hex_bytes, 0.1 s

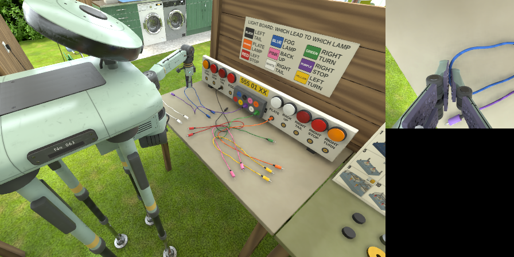R -31 683 1199, 3 100 0, 23 -1 -97, 2. Base. Camera 1559, -1 68 73, 100 1 0

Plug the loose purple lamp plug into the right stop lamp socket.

8477E185D7FC802810FFF800800800
